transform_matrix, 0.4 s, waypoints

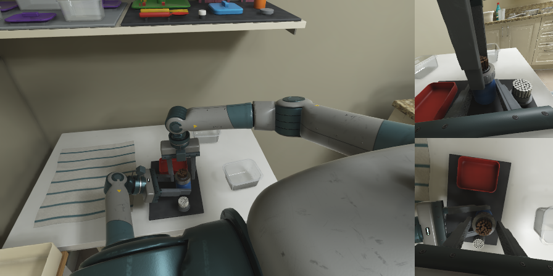R 610 144 89, 0 0 -100, -11 -99 0, 67. L 610 137 34, 8 -92 -37, -100 -9 0, 57. Camera 10 206 762, 75 -20 -63, -25 -97 1
right matrix: 0.994 -0.105 -0.004 0.610 -0.105 -0.994 0.001 0.144 -0.004 -0.001 -1.000 0.089; gripper: 0.067
left matrix: 0.035 -0.996 0.081 0.610 -0.370 -0.088 -0.925 0.137 0.928 0.002 -0.372 0.034; gripper: 0.057

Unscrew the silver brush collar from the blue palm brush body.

right matrix: 0.471 -0.882 -0.005 0.610 -0.882 -0.471 0.002 0.143 -0.004 0.003 -1.000 0.088
left matrix: 0.033 -0.996 0.082 0.610 -0.371 -0.088 -0.924 0.137 0.928 0.000 -0.373 0.034; gripper: 0.047
